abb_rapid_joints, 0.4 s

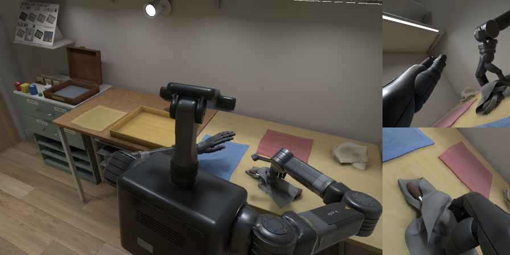R joints 84 35 -89 95 49 -62 56, 582 -104 770, -3 -1 -100, 97 23 -3, 32, tips 15 23 125, 21 73 126, 3 67 127, -13 69 123, -28 73 110. L joints 45 46 -52 83 -2 39 59, 568 126 835, 44 -78 -44, -20 39 -90, 30, tips 56 -104 74, 27 -144 97, 4 -154 102, -17 -145 97, -40 -122 86. Torso joints 199. Base. Camera -337 -272 1602, 71 46 -54, 54 -84 -1
T_ROB_R: MoveAbsJ [84.1,34.5,-89.0,94.6,49.1,-62.0,56.1], vmax, fine, tool0;
T_ROB_R: g_MoveTo 31.7;
T_ROB_R: Set_thumb [15.4,23.2,124.9];
T_ROB_R: Set_index [21.1,73.0,126.1];
T_ROB_R: Set_middle [3.1,66.6,127.5];
T_ROB_R: Set_ring [-13.2,69.1,123.1];
T_ROB_R: Set_little [-27.8,73.4,110.2];
T_ROB_L: MoveAbsJ [44.5,46.2,-52.5,83.1,-2.1,39.1,58.6], vmax, fine, tool0;
T_ROB_L: g_MoveTo 30.1;
T_ROB_L: Set_thumb [55.7,-103.6,74.0];
T_ROB_L: Set_index [26.9,-143.7,96.6];
T_ROB_L: Set_middle [4.3,-153.8,101.8];
T_ROB_L: Set_ring [-17.4,-145.1,97.4];
T_ROB_L: Set_little [-39.8,-122.3,85.6];
Set_torso [198.9];
Set_base [0.0,0.0,0.0];

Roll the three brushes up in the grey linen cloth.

T_ROB_R: g_MoveTo 57.2;
T_ROB_R: Set_thumb [15.0,10.7,124.0];
T_ROB_R: Set_index [21.1,82.9,125.4];
T_ROB_R: Set_middle [3.9,83.5,125.5];
T_ROB_R: Set_ring [-12.2,83.7,121.9];
T_ROB_R: Set_little [-27.6,85.7,109.0];
T_ROB_L: MoveAbsJ [44.6,46.3,-52.5,83.1,-2.2,39.1,58.6], vmax, fine, tool0;
T_ROB_L: Set_thumb [55.7,-103.7,73.9];
T_ROB_L: Set_index [27.0,-143.8,96.5];
T_ROB_L: Set_middle [4.3,-153.8,101.9];
T_ROB_L: Set_ring [-17.2,-145.2,97.1];
T_ROB_L: Set_little [-39.9,-122.5,85.5];
